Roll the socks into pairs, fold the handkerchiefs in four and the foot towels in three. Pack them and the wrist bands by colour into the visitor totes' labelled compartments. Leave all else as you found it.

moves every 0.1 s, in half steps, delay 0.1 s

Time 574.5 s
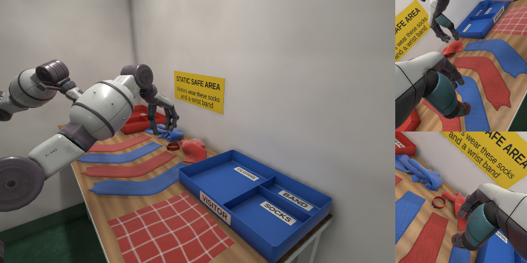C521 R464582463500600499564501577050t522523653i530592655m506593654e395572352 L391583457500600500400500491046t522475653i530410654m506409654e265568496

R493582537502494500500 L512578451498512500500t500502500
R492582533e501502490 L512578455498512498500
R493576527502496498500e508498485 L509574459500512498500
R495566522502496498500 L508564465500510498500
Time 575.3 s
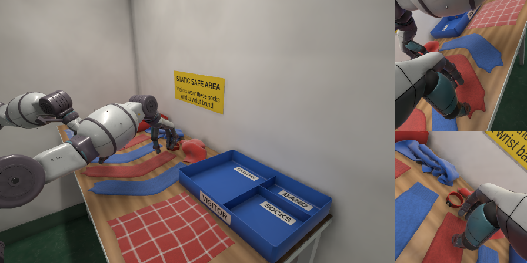C521 R462607473500600500560500580049t522523653i530593655m506593654e393574354 L394607443500600501400500503050t521477653i530407655m506407654e264576486

hold
R500500498
hold
hold
R500502500 L500502500
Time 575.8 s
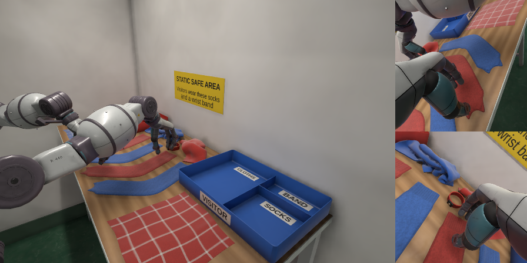C521 R462607473500600500560500580049t522523653i530593655m506593654e393574353 L394607443501600500400501504050t521477653i530407655m506407654e264575486

R500504498 L498504500
hold
hold
hold
R500502502 L500502500
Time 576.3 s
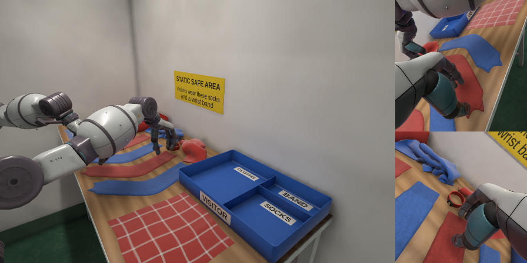C521 R462608473500600500560500580049t522523653i530593655m506593654e393574353 L394607443501600500400501504050t521477653i530407655m506407654e263575486

R500508502 L500506500
R500512500 L500510500
R500512498 L500512500
R500512498 L500512500
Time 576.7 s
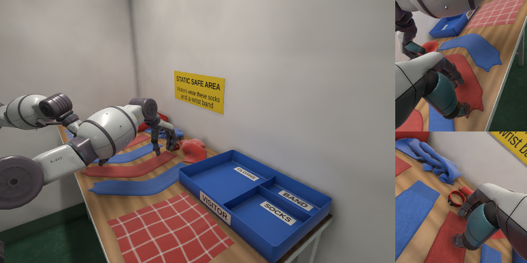C521 R462609473500600500560500580049t522523653i530593655m506593654e392574353 L394609443500600500400500504050t521477653i530407655m506407654e263576486

R500512500 L500512500
R500512500 L500512500
R500512500 L500512500
R500512500 L500512500
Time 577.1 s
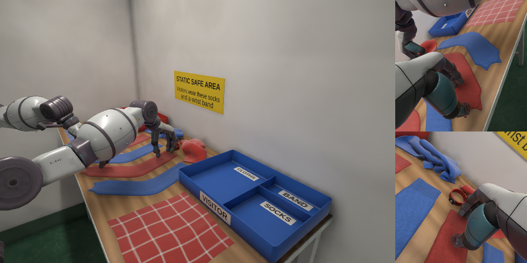C521 R462612473500600500560500580049t522523653i530593655m506593654e392575353 L394612443500600500400500504050t521477653i530407655m506407654e262576485

R498510500 L500508500
hold
R500500500 L502500500
hold
hold
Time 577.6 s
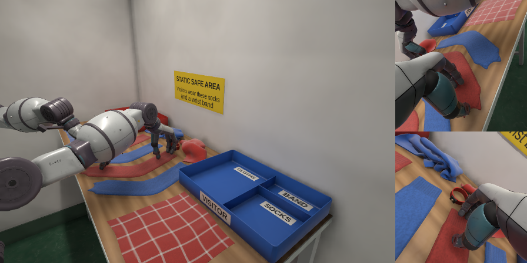C521 R462613473500600500560500580049t522523653i530593655m506593654e391575353 L394613443500600500400500504050t521477653i530407655m506407654e262576485

R500502500 L500502500
R500504500 L500504500
R500506500 L498506500
R500508500 L500506500
R500508500 L500508500
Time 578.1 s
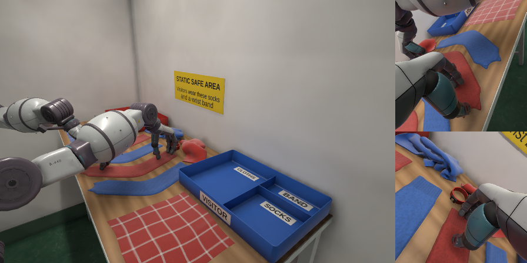C521 R462614473500600500560500580049t522523653i530593655m506593654e391575353 L394614443501600500400501504050t521477653i530407655m506407654e262576485

R500508500 L500508500
R500510500m500501500 L500508500
Ri500501500 L500506500
L500508500
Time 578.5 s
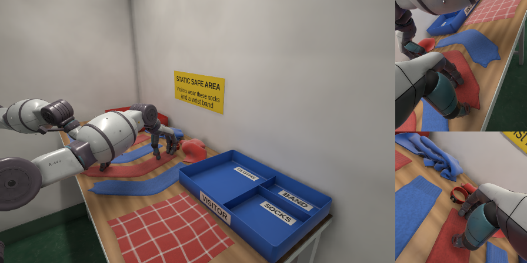C521 R462614473500600501560499580049t521523653i530592655m506593654e391575353 L394615443501600500400501504050t521477653i530407655m506407654e261577484

R500508498
L500508500500500502500
Ri501501500 L500506500
Rt500499500 Lm500500501
Li501500500
hold
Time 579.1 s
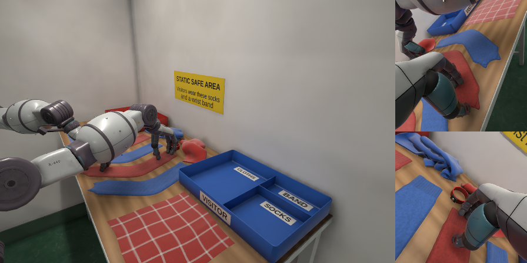C521 R462614473500600501560499580049t521523653i530593655m506593654e391575353 L394615443501600500400501503050t521477653i530407654m506407654e261577484

hold
Rt500503500i500497500m500497500 Lt500497500i500503500m500503500
R500506500t500504500i500495500m500495500 Lt500495500i500504500m500505500
Rt500504500 Li500504500m500505500
Rt500504500i500495500m500496500 L500504502t500496500i500504500m500505500
Rt500504500i500495500m500496500 Lt500497500i500504500m500505500
Rt500504500i500495500m500496500 L500506502t500497500i500504500m500505500
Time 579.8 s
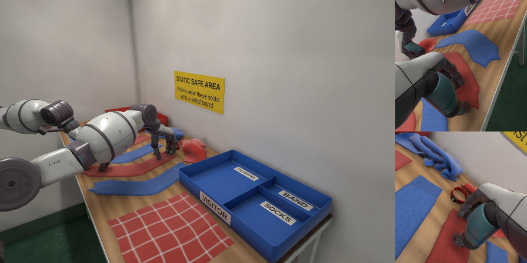C521 R462614473500600500560500580041t521527653i530588655m506588654e391575353 L394615443501600500400501503039t522472653i530411654m506413654e261577484

Rt500504500i500495500m500496500 Lt500497500i500504500m500504500
Rt500504500i500495500m500496500 Lt500496500i500504500m500504500
Rt500505500i500495500m500496500 Li500504500m500504500
R502508500t500505500i500495500m500496500 Lt500496500i500504500m500504500
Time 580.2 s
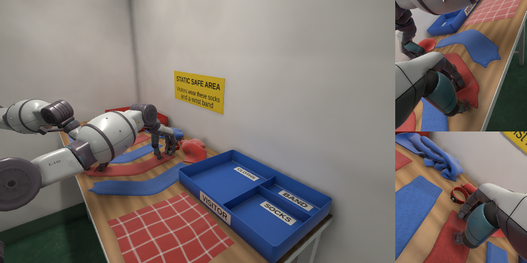C521 R462614473500600500560500580032t521530653i530582655m506582654e391575353 L394615443501600500400501503031t522468653i530415654m506419654e261577484

Rt500505500i500495500m500496500 Lt500496500i500504500m500504500
Rt500506500i500495500m500496500 L500508500t499496500i500504500m500504500
Rt500506500i500495500m500496500 Lt499496500i500504500m500505500
Rt500507499i500495500m500496500 L498508500t500496500i500504500m500505500
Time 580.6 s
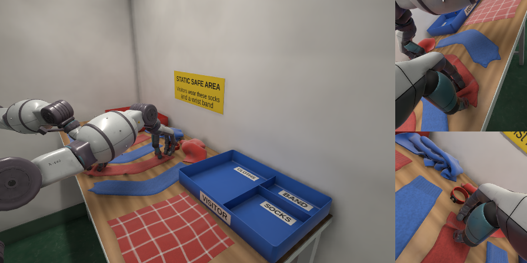C521 R462614473500600500560500580022t522534654i530575655m506577654e391575353 L395615443501600500400501503022t521463653i530419654m506423654e262577484

Rt500507499i500495500m500496500 Lt500496500i500505500m500505500
Rt500507499i500495500m500496500 Lt500496500i500505500m500505500
Ri500495500m500496500 L498506500t500496500i500505500m500505500
Rt499505500i500495500m500496500 Lt500496500i500505500m500505500
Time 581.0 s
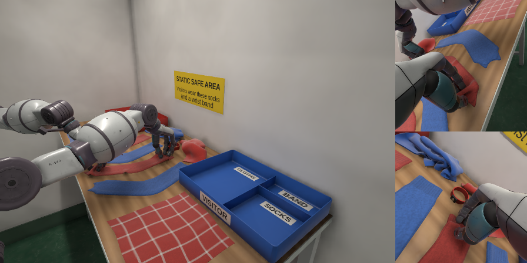C521 R462614473500600500560500580011t522540653i530569655m506572654e391575353 L394615443501600500400501503012t521459653i530424655m506429655e261577484

R500508498t499505500i500494500m500496500 L498508500t500496500i500506500m500505500
Rt500506500i500494500m500496501 Lt500496500i500506500m500506500
Rt500508499i500495499m500496500 Lt500495500i500506500m500506500
Rt500503499m500495500 L498508500t500495500i500507499m500506499
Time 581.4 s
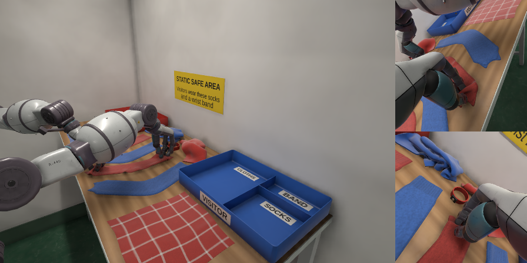C521 R462614473500600501560500580003t522542654i530563655m506567655e391575353 L394615443501600500400501503002t522454653i529429655m506434655e262577484

Rm500495500 Lt500495500i500508499
Rm500495500 Lt500494499i500504499m500501499
Rt501516496i499492497m500498498 Lt500492498i500506498m500504499
Rt502528491i499485494m500496496 L498506500t502480493i500514494m500508496
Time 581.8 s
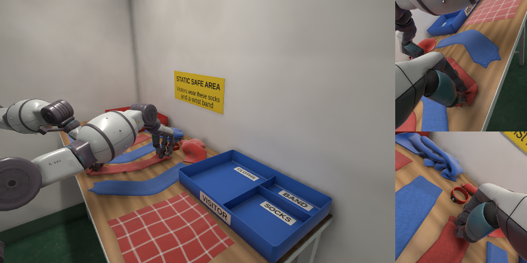C521 R462614473500600500560500580000t522541654i530560654m506561655e391575353 L395615443501600500400501503000t521453654i529432656m506436655e262577484

Rt504537486i498479490m500493495 Lt503470487i499522491m501512494
R502506500i498479490 Lt504466485i499524489m501513493
L500508502
Rt504534486
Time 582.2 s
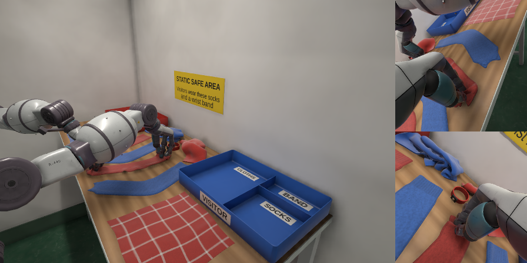C521 R462614473500600500560500580000t521545654i530561655m505559651e391575353 L394615443501600500400501504000t520451654i527432655m504438655e262577484

R502508500
hold
hold
L498508500
R502510498
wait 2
R504508500m501495498
hold
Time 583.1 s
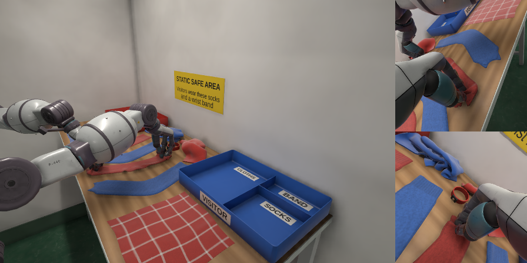C521 R462614473500600500560500580000t521545654i530562655m505559652e391575353 L394615443501600500400501503000t521451654i528432655m503439654e262577484

hold
Rt504534486
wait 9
R500494496 L504494500
R497478492 L508476499
R494458487 L514456500
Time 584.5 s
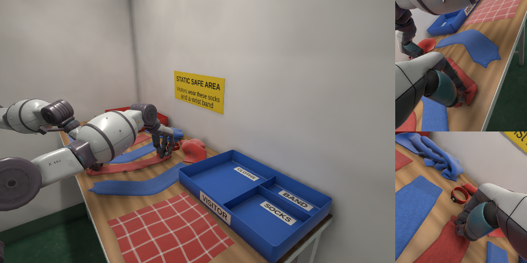C521 R462613473500600500560500580000t521545654i530562655m506559652e391575352 L395614443500600500400500503000t521451654i528432655m503439654e263577485

R492444485 L518444498
R488440486 L516440500500500502500
R485440490 L514440504
R482442500 L506440513
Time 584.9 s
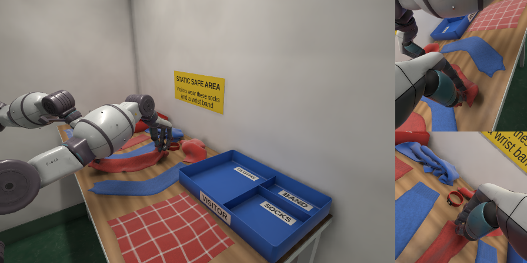C521 R460602470500600501560499580000t521546654i530562655m506558652e392575350 L398602443500600500400500504000t521451654i528432655m503439654e270575487

R480446512 L498444518500500502500
R475450525 L486450529
R472452535 L478452536
R469454541e527474523 L473452541
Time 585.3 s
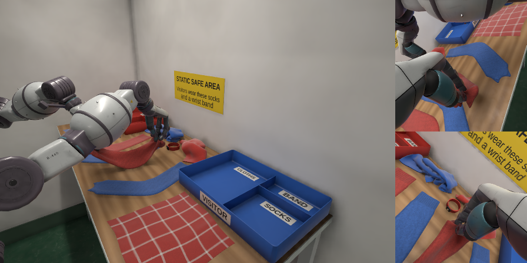C521 R455590473500600501560499580000t521546654i530562655m506559652e394573354 L397590448500600500400500503000t521451654i528432655m503439654e270571492

R469456541e534470520 L469454539
R471462539e530472522 L469462541
R464472544e527472523 L467472542
R464482548e529470524 L466482548
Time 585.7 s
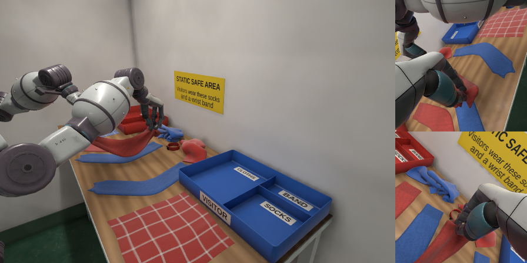C521 R449581482500600500560500580000t521546654i530562655m506559652e400567359 L391581456500600500400500503000t521451654i528432655m503439654e264566499

R464492550e528468521 L463492552
R459508551e511480529 L459506553
R461508554e493492539 L459510555
R459512555e481500544 L459514555
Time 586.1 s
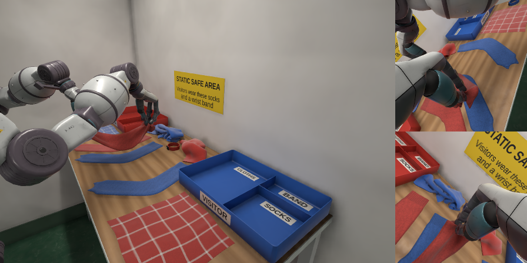C521 R441580492500600500560500580000t521546654i530562655m506559652e403562365 L383580467500600500400500504000t521451654i528432655m503439654e253559504

R459512553 L459512555
R464510548 L464510550
R467510542 L469510543
R474510531 L476508533
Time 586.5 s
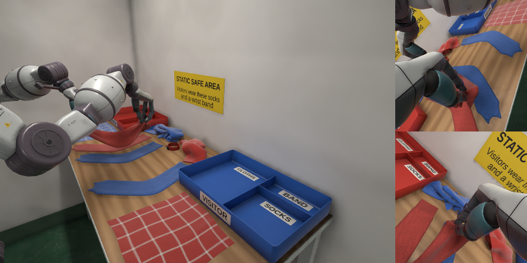C521 R433582503500600500560500580000t521546654i530562655m506559652e399562374 L375582478499600500400499504000t521451654i528432655m503439654e241553508

R481504524 L481504524
R493504511 L490504513
hold
R500500500
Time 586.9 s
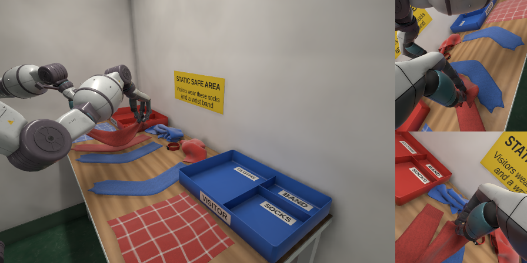C521 R430583507500600500560500580000t521546654i530562655m506559652e397562377 L372583482499600500400499504000t521451654i528432655m503439654e237550509

L500500498
hold
hold
hold
hold
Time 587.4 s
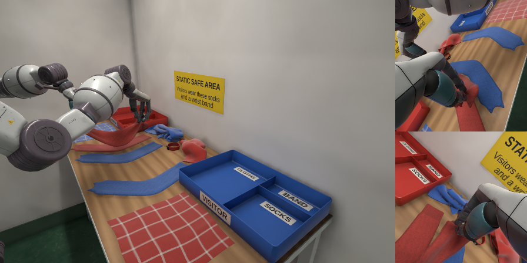C521 R430583507500600500560500580000t521546654i530562655m506559652e397562377 L372583482499600500400499504000t521451654i528432655m503439654e237550509

R498508504 L495508505
R493514509 L491514511
R488522517 L488520517
R485524520 L485524520
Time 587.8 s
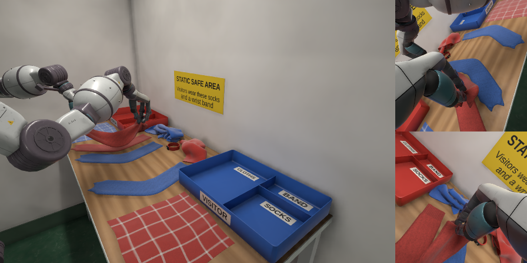C521 R429586509500600500560500580000t521546654i530562655m506559652e396562378 L370585484499600500400499504000t521451654i528432655m503439654e235549509

R483528520 L483528520
R483530520 L483530520
R483530520 L485530520
R483530520 L483532520
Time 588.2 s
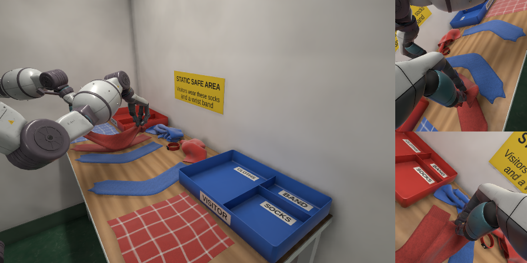C521 R425592514500600500560500580000t521546654i530562655m506559652e393563381 L367591488499600500400499504000t521451654i528432655m503439654e230547509

R483530520 L483532520
R483532520 L483530520
R486532518 L483532520
R488532517 L486532518
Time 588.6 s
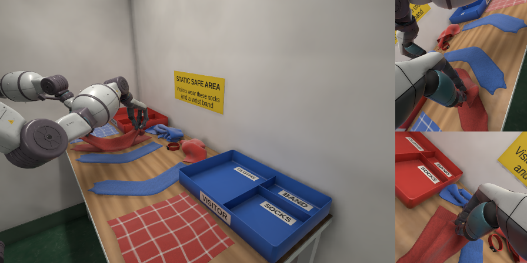C521 R422598518500600500560500580000t521546654i530562655m506559652e389564384 L364598493499600500400499504000t521451654i528432655m503439654e225545508

R488532517 L488534517
R486534516 L488534517
R488536517e495500509 L488536517
R488532515e509492505 L488534515
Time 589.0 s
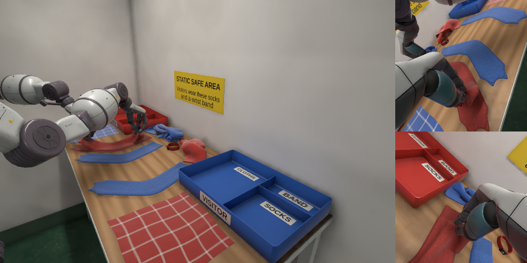C521 R420605521500600500560500580000t521546654i530562655m506559652e387564387 L361605496499600500400499504000t521451654i528432655m503439654e223545508

R491530511e518486502 L491534511
R493528509e510490503 L493528509
R495524507 L493522507
R495518505 L493518505
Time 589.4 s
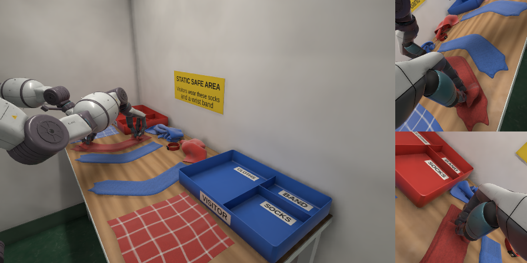C521 R418611524500600500560500580000t521546654i530562655m506559652e389562388 L360611498499600500400499504000t521451654i528432655m503439654e221545507

L498508504
hold
R500500500
hold
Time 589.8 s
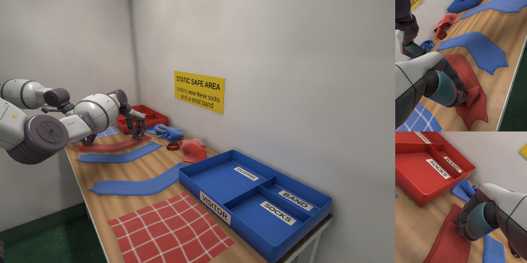C521 R418612524500600500560500580000t521546654i530562655m506559652e388563388 L359612499499600500400499504000t521451654i528432655m503439654e221545507

hold
R498502500 L500502500
R500506500 L500508500
R500512500 L500512500
R500510500 L500510500
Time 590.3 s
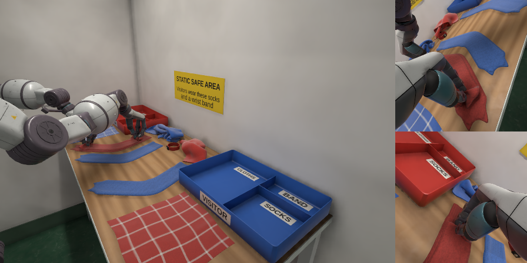C521 R418613524500600500560500580000t521546654i530562655m506559652e388563388 L359613499499600500400499504000t521451654i528432655m503439654e221546506

hold
hold
hold
Rt504529488i499482492m501498498 L498502500t504472488i501520492m503506496
R502504502t502509496i500504500m500513502 L496500502t502493495i501502497m502492499
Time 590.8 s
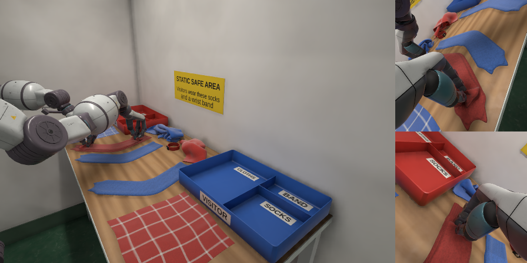C521 R418613524500600500560500580000t521546653i530562655m506559652e388563388 L359614499499600500400499504000t521451654i529432655m504439654e221546506

R503504504t501486499i500520501m500529503 L494500501t500518500i501487499m501480501
R505502507t501476500i500528499m500531502 L494500501t499527500i499479500m501475501
R505502507t501472501i500528499m500522501 L494500501t500528501i500477500m501481500
R505500507t500479500i500522498m500509500 L494500501t500513500i500483500m501484500
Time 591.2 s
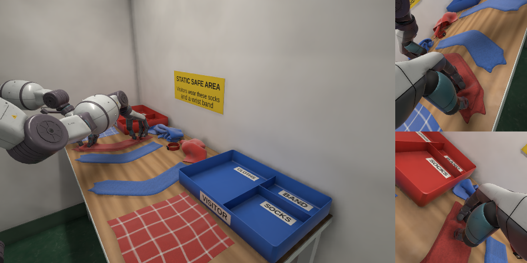C521 R419614525500600500560500580042t522527653i530588654m506591654e388562389 L358614499499600500400499504040t521474653i530413655m506415654e220545506

R505500507t500487499i500514498 L494500499t500503500i500489499
R505500507 L494500499i500493500m500495500
R503502504t500497500i500497501 L494500499i500497500
R503502504t500510501i500496502m500498500 L494500501i500503500
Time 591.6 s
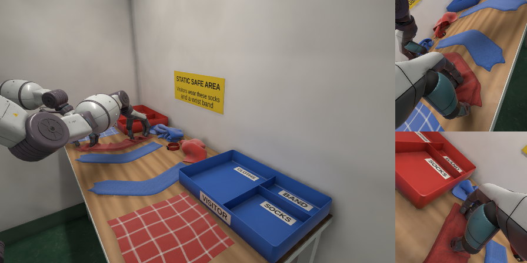C521 R419614526500600500560500580062t521514652i530601653m506593654e388561390 L357614499499600500400499504053t521478653i530402654m506406654e218544506

R503502504t501523499i500490501m500495499 L494500499i500505501
R505502507t502532495i500485499m500492498 L494502499m500501501
Rt502528494i500484498m500491498 L492502499i500502500
R503502504t501514497i500490498m500493499 L492502501
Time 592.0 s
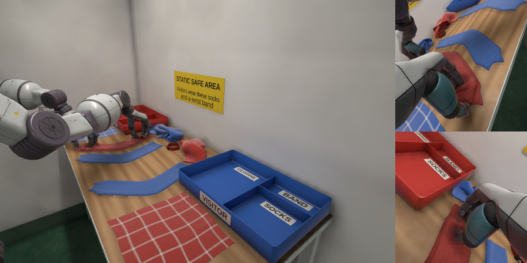C521 R420614527500600500560500580019t523545649i530584653m506585653e388560392 L355614499499600500400499504051t521477653i530406655m506407655e217543507

R503502504t499500501i500498500m500495500 L492502501
R505502507t499493503i500502501m500497501 L494502501i500501500
R505502507t499492503i500503501 L494502501m499500499
R503502506t499494502m500499501 L494502501
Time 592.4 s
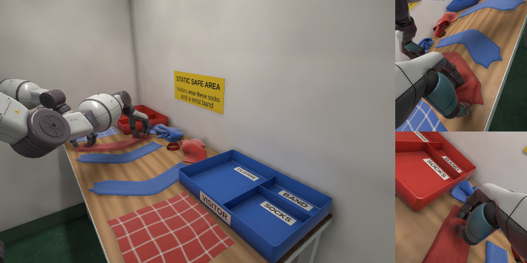C521 R421614529500600500560500580017t522543651i530583653m506579653e387559393 L354614499500600500400500504051t521477653i530407655m506407655e216542507

R503502504t499496502i500502501 L494502499
R502502502t499496502i500502501
hold
Rm500500501
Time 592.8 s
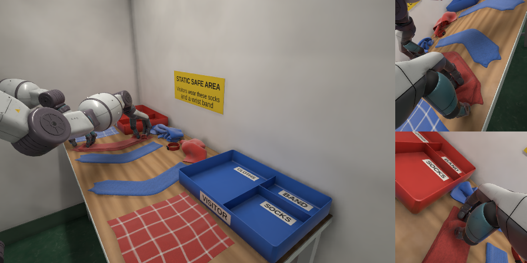C521 R422614529500600500560500580021t522540652i530585654m506578654e387559394 L353614499499600500400499504051t521478653i530407655m505407654e215541507

hold
Li501502500m501500501
R500500500 L500498502t500498500i500503500m501501501
R500484500t500494500i500501500m500503500e519488496 L500486502t500499500i500501500m500500501
R502464498t500490501i500503501m500508501e535478492 L502472502t500491499i500505499m500502499
R505444495t500489500i500504500m500510500e536478488 L504456500t500499500i500502500m500502500
R508442483i500503500m500508500 L504452497t500497500i500502500m500502500
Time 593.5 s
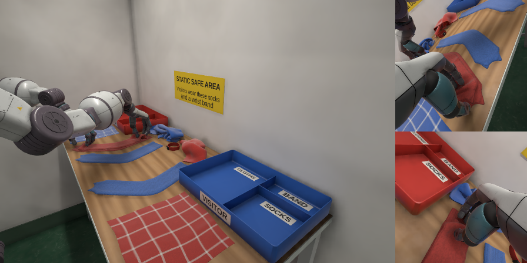C521 R422609529501600500560499580032t522533653i530587655m506584655e393556392 L353610499500600500400500504043t521473653i530410654m506408654e215539508

R514442469t500496500 L505448493t501490498i500507499m500505499
R524446455 L508446487t500501500i500501500m500502500
R529452445 L512446481500498500500t500503500i500498500
R533456442 L517448476i500496501
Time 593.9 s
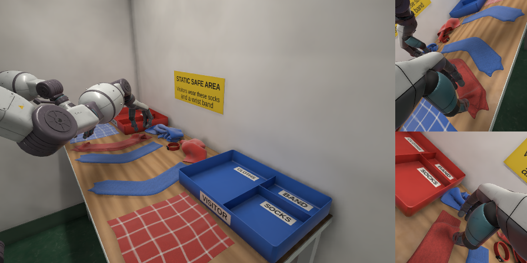C521 R425597522501600501560499580042t521527653i530589654m506589654e399556384 L354599497500600500400500504037t522470653i530413654m506411654e216536510

R534454440 L519450474
R534454440 L518450472
R532456439e538492450 L518450472
R534454440 L518450472
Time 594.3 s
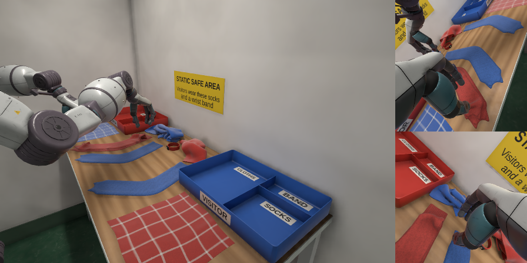C521 R432588509501600501560499580042t521527653i530589654m506589654e405556373 L358588491500600500400500503042t522473653i530410655m506411655e220538512

R534452440 L518452472
R533456442e517500460 L518452472
R529460447e510502465 L517456476
R524466455 L513462479
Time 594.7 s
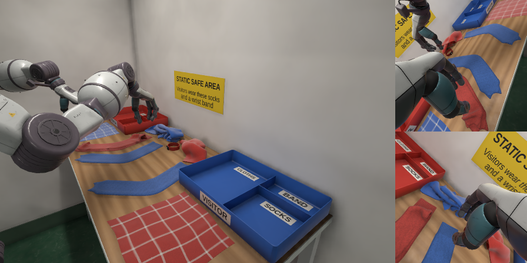C521 R438578497500600501560499580042t521527653i530589654m506589654e410556364 L362578485500600500400500503042t522473653i530411655m506411655e226540513

R520472464 L510470485
R513484473 L507480489
R508490487 L505490495
hold
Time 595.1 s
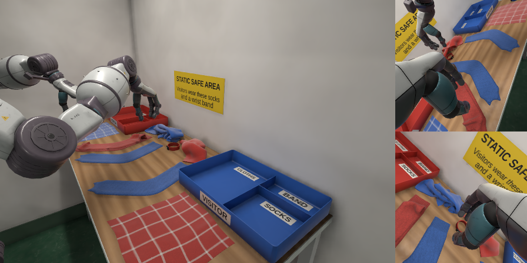C521 R442573490500600500560499580042t521527653i530589654m506589654e412555359 L364573482500600500400500503042t522473653i530411655m506411655e230541513

hold
hold
hold
R502502498t500501500 L502500496i500501500
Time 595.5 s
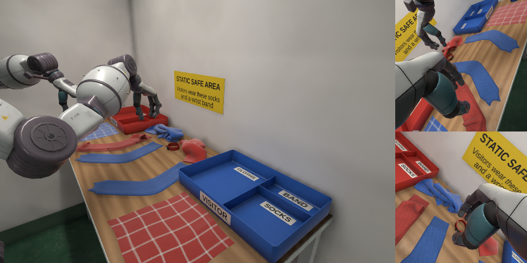C521 R442573490500600500560500580042t521527653i530589654m506589654e412555360 L364573482500600500400500503042t522473653i530411655m506411655e230541513

R511506489t500504500i500497500m500496500 L512504483t500497501i500505500m500504500
R523510477t500505500i500495500m500495500 L524508467t500496501i500506500m500505500
R535516464t500505500m500495500 L538514450t500495500i500506500m500505500
R544518457t500504500i500495500m500495500 L548518439t500495500i500505500m500505500
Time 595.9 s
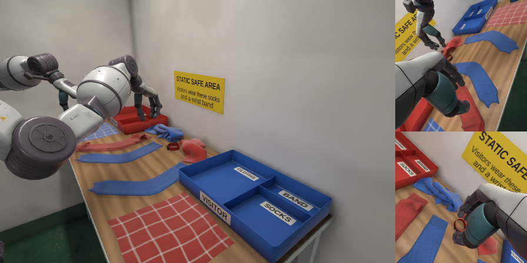C521 R445574487500600500560500580034t522531653i530585654m506585654e413555355 L367574478500600500400500503035t522470654i530416655m506415655e236547511

R548520453t500503500i500496500m500496500 L553520432t500497499i500502499m500501499
R550520452i500498500m500499500 L555520428t501489498i500507498m500503499
R550520450t501511498i500493499m500497499 L555520428t500498500i500501500m500501500
R551522448t500501500i500499500m500499500 L553520428t500497499i500502500m500501500
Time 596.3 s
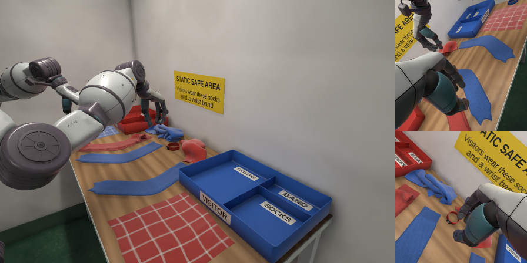C521 R455578477500600500560500580026t522535653i530581654m506582654e415556346 L378578464499600500400499503022t522462652i530422653m506419654e253560504

R550520450t500504499i500497499m500497499 L553520428t500491498i500506499m500504499
R550520450t499496501i500503501m500501501 L555520428500502498500t499502501i500498501m500500501
R548522451 L555520428i500496501m500499501
R548522451 L555520428
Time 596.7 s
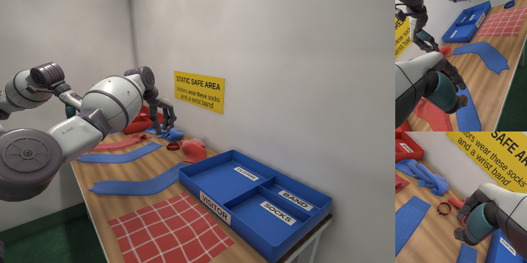C521 R465582466500600500560500580022t522538653i530579654m506580654e416555337 L389582449500600500400500503019t522460652i530423654m506420654e268569495

R550522452e511490459 L553520428
R550524452 L553522430
R546530455 L553528432
R541538461 L551534432
